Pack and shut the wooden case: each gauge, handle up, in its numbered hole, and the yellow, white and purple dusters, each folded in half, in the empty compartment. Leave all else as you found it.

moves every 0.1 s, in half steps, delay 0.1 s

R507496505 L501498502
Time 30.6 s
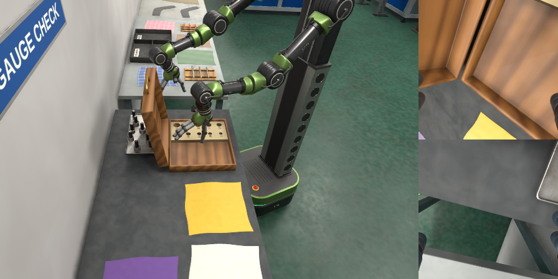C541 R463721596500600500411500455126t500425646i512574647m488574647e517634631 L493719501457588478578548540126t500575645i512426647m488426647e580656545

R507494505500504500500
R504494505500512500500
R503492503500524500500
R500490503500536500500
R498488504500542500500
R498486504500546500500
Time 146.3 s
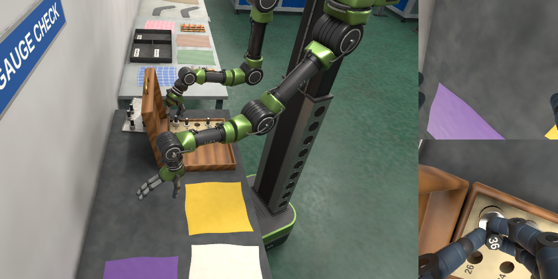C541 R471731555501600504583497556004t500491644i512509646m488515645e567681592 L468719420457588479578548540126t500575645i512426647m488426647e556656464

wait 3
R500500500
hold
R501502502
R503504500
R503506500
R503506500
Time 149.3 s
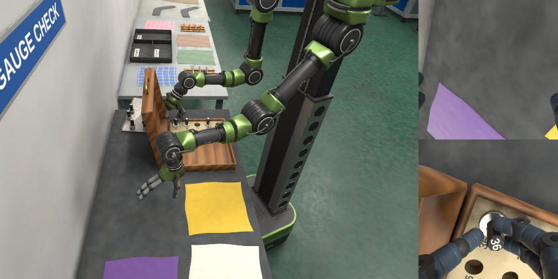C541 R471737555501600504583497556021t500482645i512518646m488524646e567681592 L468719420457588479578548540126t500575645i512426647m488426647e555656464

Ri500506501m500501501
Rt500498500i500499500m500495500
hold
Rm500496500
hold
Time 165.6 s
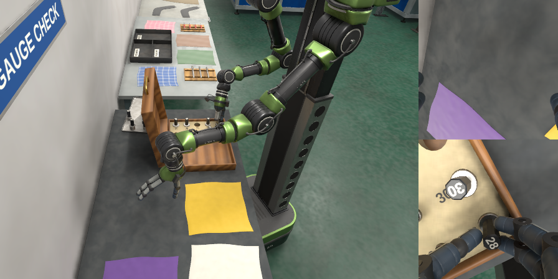C541 R528737562502600504531495595019t500482645i512518646m488518646e610665613 L468719420457588479578548540126t500575645i512426647m488426647e555656464

hold
hold
hold
hold
R501480502
R499458498
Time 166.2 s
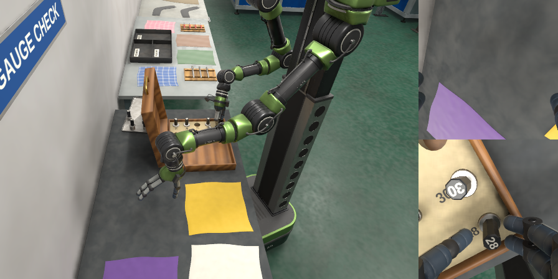C541 R528736562502600504531495595032t500475645i512524646m488524646e610665613 L468719420457588479578548540126t500575645i512426647m488426647e555656464

R486438491
R467430481
R439440473
R415456470
R398474481499502498500
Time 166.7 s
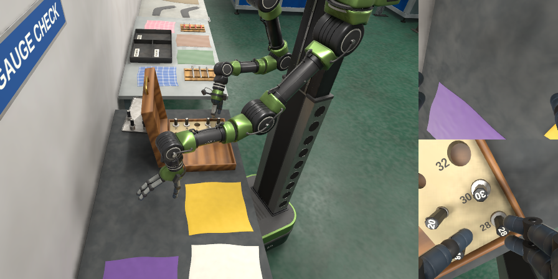C541 R520724558502600504531496595032t500475645i512524646m488524646e602670610 L468719420457588479578548540126t500575645i512426647m488426647e555656464

R388486497499506498500
R384492511500506500500
R387496520500506500500
R394496534500506503500
R406496551500508503500
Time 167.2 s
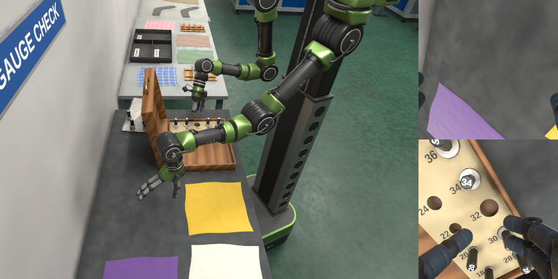C541 R498722559503600503534496594032t500475645i512524646m488524646e586678598 L468719420457588479578548540126t500575645i512426647m488426647e555656464

R423496573500510503500
R436496591498510501500
R444496603498510501500
R446498606500510503500
R439498594500514503500
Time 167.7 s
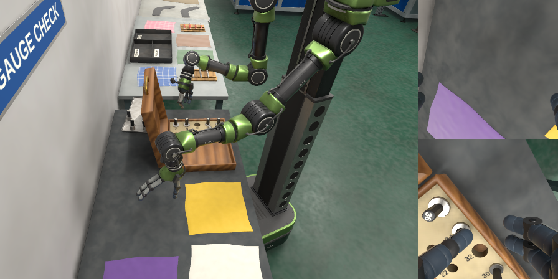C541 R480722578502600501542498591032t500475645i512524646m488524646e572680591 L468719420457588479578548540126t500575645i512426647m488426647e556656464

R427498577500516503500
R408498556500520503500
R395498539500522503500
R388500521500522503500
R386500507498522501500
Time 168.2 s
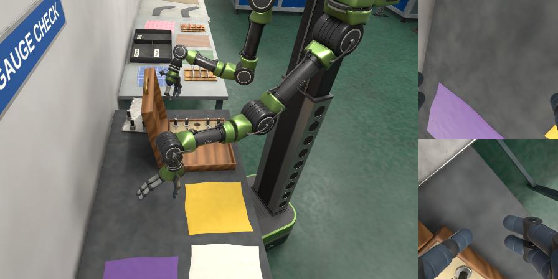C541 R460722590501600500554499584032t500475645i512524646m488524646e554680592 L468719420457588479578548539126t500575645i512426647m488426647e555656464

R386500494497520503500
R385502484498518504500
R385502478498516504500
R387502474498516504500
R386502473498516504500
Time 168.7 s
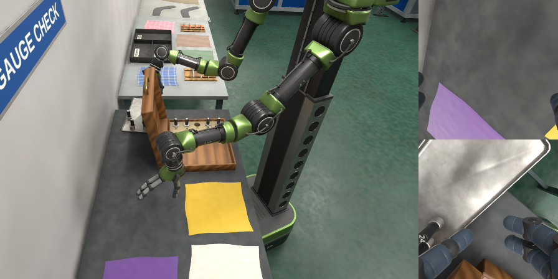C541 R435723587500600499565501576032t500475645i512524646m488524646e533676594 L468719420457588478578548539126t500575645i512426647m488426647e556656464

R389504470498516504500
R396508458498514504500
R407512446500510503500
R426514434500506503500
R442514431
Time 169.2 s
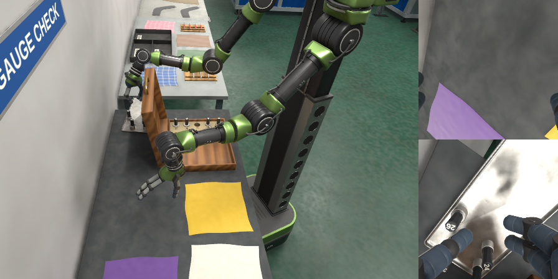C541 R413725577499600498572502570032t500475645i512524646m488524646e513667591 L468719420457588478578548539126t500575645i512426647m488426647e556656464

R462514438
R475510453
R486506472
hold
hold
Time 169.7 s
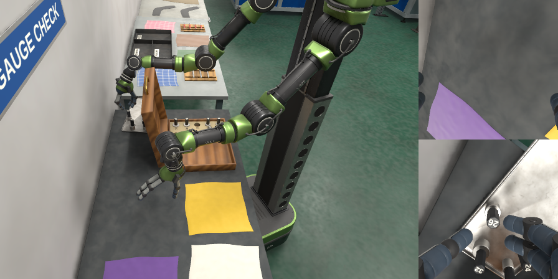C541 R407728568498600498572503569032t500475645i512524646m488524646e507662587 L468719420457588478578548539126t500575645i512426647m488426647e556656464

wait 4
R504496502
hold
hold
hold
R504506499
R504514499
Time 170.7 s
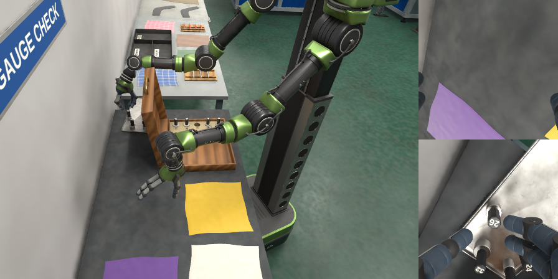C541 R407728568498600498572503569032t500475645i512524646m488524646e507662587 L468719420457588478578548539126t500575645i512426647m488426647e556656464

R504526499
R503534500
R503536500
R503534500
R503526500
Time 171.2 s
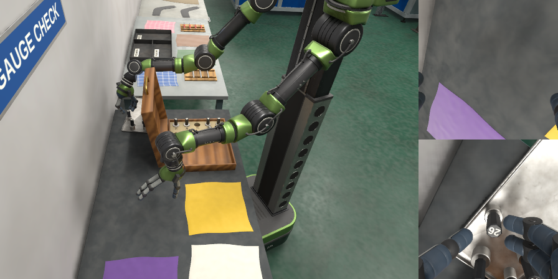C541 R407735568498600498572503569032t500475645i512524646m488524646e506661587 L468719420457588478578548539126t500575645i512426647m488426647e556656464

R503518500
R503510500
hold
hold
hold
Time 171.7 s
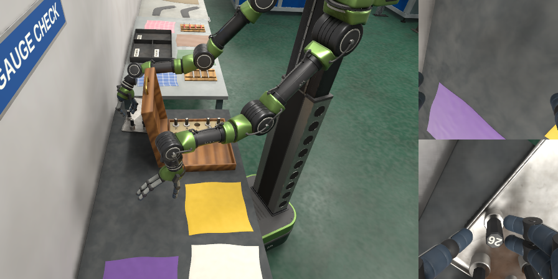C541 R407738568498600498572503569032t500475645i512524646m488524646e505661587 L468719420457588478578548539126t500575645i512426647m488426647e556656464

Rt500504500i500497500m500496500
Rt500505500i500496500m500495500
Rt500505500
Rt500505500i500496500m500495500
Rt500505500i500496500m500495500
Rt500505500i500496500m500495500
Rt500505500i500496500m500495500
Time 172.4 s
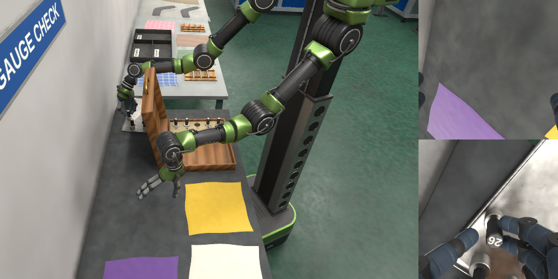C541 R407738568498600498572503569018t500483645i512518646m488517647e505661587 L468719420457588479578548539126t500575645i512426647m488426647e556656464

Rt500505500i500496500m500495500
Rt500505500i500496500m500495500
Rt500505500i500496500m500495500
Rt500503499i500498500m500497499
Rt500510495i500493497m500492496
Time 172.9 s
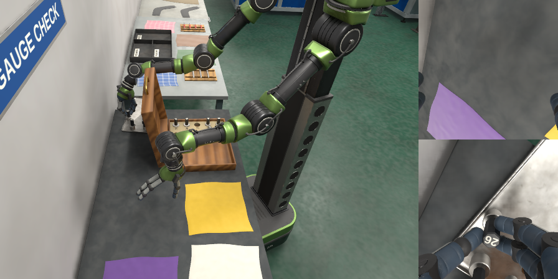C541 R407738568498600498572503569008t500488646i512515647m488513647e505661587 L468719420457588478578548539126t500575645i512426647m488426647e556656464

Rt500516491i500488494m500487493
Rt500517490i500486493m500486493
Rt500517492i500486494m500485494
hold
Rt500515493
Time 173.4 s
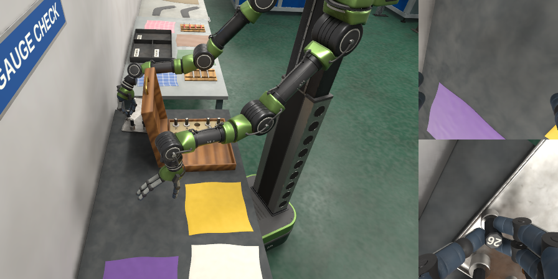C541 R407738568498600498572503569005t500490644i512514646m488512646e505661587 L468719420457588478578548539126t500575645i512426647m488426647e556656464

hold
R503494500
R503478500
R503456500
R505428503
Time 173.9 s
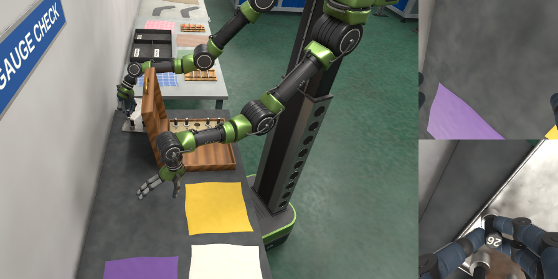C541 R407735568498600498572503569005t500490644i512514646m488511646e506661587 L468719420457588478579548539126t500575645i512426647m488426647e556656464

R509408508
R519412528500502500500
R532430549
R548454570
R560468578
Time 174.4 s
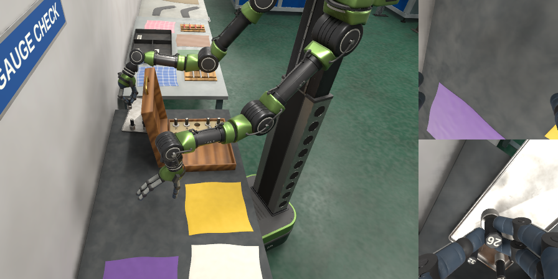C541 R410720574497600498573503569005t500490644i512514646m488511646e510665589 L468719420457588479578548540126t500575645i512426647m488426647e556656464

R576480569
R590486554
R605492535502498499500
R612494524
R616496517
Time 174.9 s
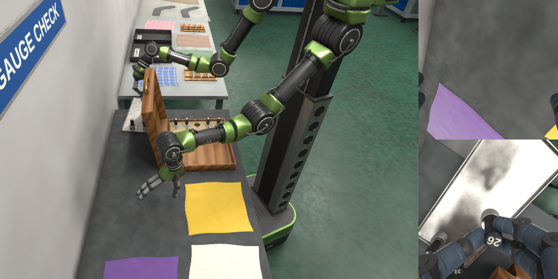C541 R430717587497600498572503569005t500490644i512514646m488511646e530675594 L468719420457588479578548539126t500575645i512426647m488426647e556656464

R616498517500498497500
R618498516
R617498515502498496500
R617496509
R615496500503498497500
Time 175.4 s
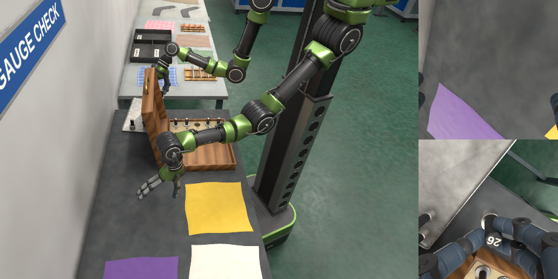C541 R455717590498600499571502570005t500490644i512514646m488511646e552680592 L468719420457588479578548539126t500575645i512426647m488426647e556656464

R616498489
R612498479503496497500
R600498460
R583498443502496496500
R562498419
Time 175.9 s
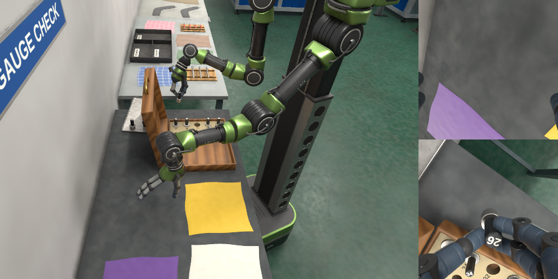C541 R475716586499600500570500571005t500490644i512514646m488511646e570681590 L468719420457588479578548540126t500575645i512426647m488426647e555656464

R546500404502498496500
R537500393
R534500390500498497500
R524500391
R508500394500498500500
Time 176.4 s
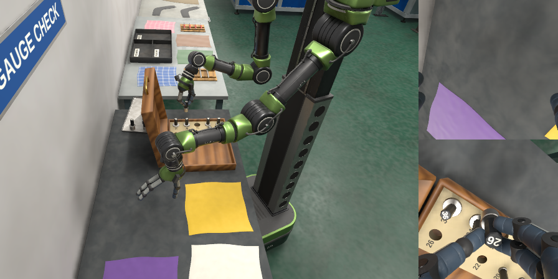C541 R485717562502600502569497572005t500490644i512514646m488511646e578679595 L468719420457588478578548540126t500575645i512426647m488426647e555656464

R481504400
R459510405
R446516411499500498500
R443524420t500514494i500485494m500485493
R457538442
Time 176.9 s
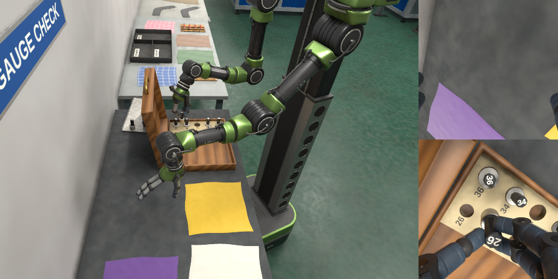C541 R477720542503600503569496573005t500490644i512514646m488511646e564681591 L468719420457588478578548540126t500575645i512426647m488426647e555656464

R474550461
R491552484
R498542494
R501526502
R501512502
